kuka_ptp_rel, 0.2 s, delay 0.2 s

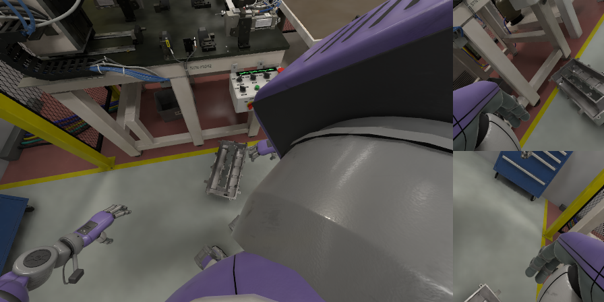R joints -32 49 10 99 99 -35 -83, 183 -365 724, 0 0 -100, 69 72 1, 71, tips 15 4 124, 21 90 126, 4 90 125, -12 91 122. L joints 69 54 -102 81 124 -18 -75, 398 226 718, 0 0 -100, -44 90 0, 90, tips 15 5 124, 21 -99 126, 4 -99 125, -12 -100 121. Torso joints 489. Base. Head -46 63. Camera 98 -45 1361, 32 -33 -89, -72 -70 0

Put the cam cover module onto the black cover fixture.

R: PTP_REL {A1 -0.08, A2 0.09, A3 -0.07, A4 0.23, A5 -0.25, A6 0.19, A7 0.34}
R: GRIP(70.9)
L: PTP_REL {A1 -0.26, A2 0.01, A3 0.36, A4 -0.22, A5 0.25, A6 -0.23, A7 -0.41}
L: GRIP(89.7)
SET_base({forward -1.7, left -8.3, turn_left 0.09})
